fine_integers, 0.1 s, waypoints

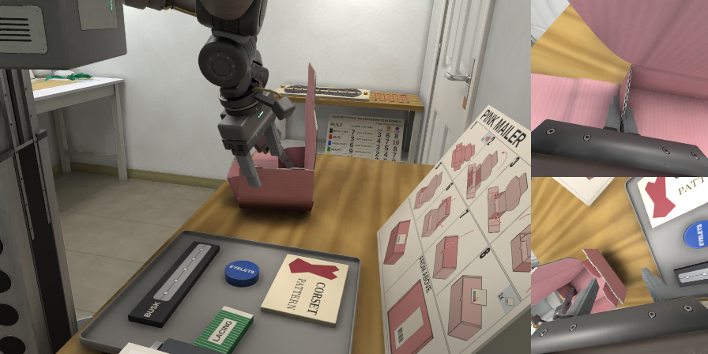R 460 -204 148, 29 30 -91, -46 -79 -41, 76. L 545 171 21, 63 -8 -78, -13 -99 -1, 2. Base. Camera 430 -897 383, 4 94 -35, 100 -4 3
45963,-20403,14810,-26449,7471,-2844,7570,54464,17052,2133,29191,-1953,10399,221,0,0,0

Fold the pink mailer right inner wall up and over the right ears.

43894,-22332,12810,-24837,11306,-1240,9770,54291,17117,1157,29264,-2088,10347,0,5,0,9
